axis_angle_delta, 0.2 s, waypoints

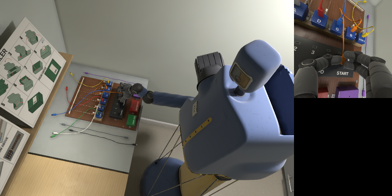R 489 -527 72, 43 -40 -81, -8 -91 41, 3, tips 0 -14 158, 15 10 159, -15 13 161. Base. Camera 511 478 1557, -13 -54 -83, -99 5 12

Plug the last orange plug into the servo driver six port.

position: -0.1 0.7 -0.7; rotation: 0.49 0.87 -0.03 14.0; gripper: 0.0; thumb: 0.0 0.4 -0.2; index: 0.0 -0.4 -0.3; middle: 0.0 -0.4 -0.2
base: 0.0 0.0 0.0
